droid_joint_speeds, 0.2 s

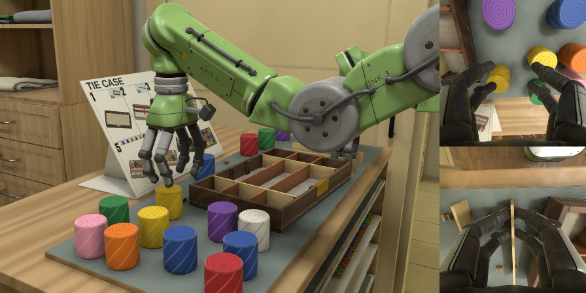R joints 24 -32 65 71 133 131 19, 391 -331 42, 1 0 -100, 0 100 0, 1, tips 18 -9 147, 18 8 148, -18 8 148, -18 -9 147. L joints -3 23 21 73 108 162 15, 578 171 125, 0 0 -100, 11 99 0, 52, tips 18 34 147, 18 -34 147, -18 -34 147, -18 34 147. Torso joints 813. Base. Camera 129 771 386, 49 -83 -27, -86 -51 0

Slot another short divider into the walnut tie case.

[0.00, 0.00, 0.00, 0.00, 0.00, 0.00, 0.00, 1.00, 0.000, 0.084, -0.047, 0.000, -0.124, -0.072, 0.000, -0.101, -0.071, 0.000, 0.100, -0.071, 0.00, 0.00, 0.00, 0.00, 0.00, 0.00, 0.00, 0.59, 0.000, 0.000, 0.000, 0.000, 0.000, 0.000, 0.000, 0.000, 0.000, 0.000, 0.000, 0.000, 0.000, 0.000, 0.000, 0.00]
